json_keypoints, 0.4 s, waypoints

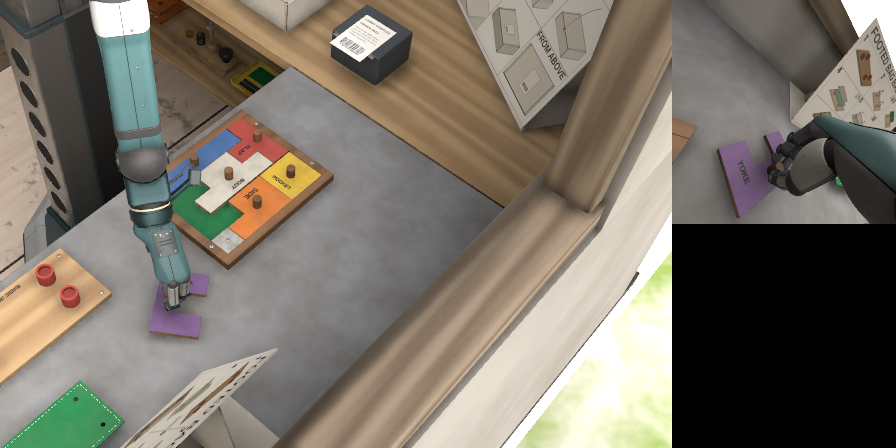R 555 -264 37, -6 -11 -99, 95 -33 -2, 9, tips 15 34 124, 24 57 126, 6 58 125. Base. Camera 1255 -688 1311, -39 45 -80, 69 72 7
{"arm": {"points": [562.0, -250.6, 156.4, 541.0, -259.5, 37.7, 568.4, -268.9, 37.1], "thumb": [15.0, 33.7, 124.3], "index": [24.3, 57.1, 125.5], "middle": [6.2, 58.2, 125.5]}, "base": [0.0, 0.0, 0.000]}

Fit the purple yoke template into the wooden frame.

{"arm": {"points": [552.8, -209.4, 144.1, 544.4, -262.3, 36.2, 564.4, -261.0, 35.9], "thumb": [15.7, 38.0, 123.3], "index": [23.8, 54.7, 124.7], "middle": [6.1, 56.4, 124.3]}, "base": [0.1, 0.0, 0.000]}
